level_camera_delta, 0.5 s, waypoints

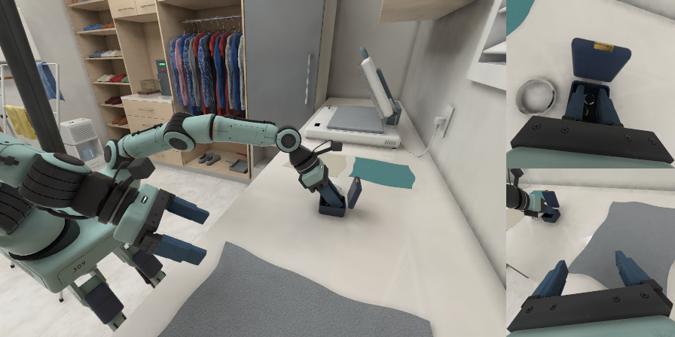R -104 284 306, 81 58 11, 13 0 -99, 88. L 224 374 528, 61 77 -20, -31 0 -95, 26. Camera 407, -1 45 89, 100 3 0

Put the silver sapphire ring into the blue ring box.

R500500500 L460428559500492500500
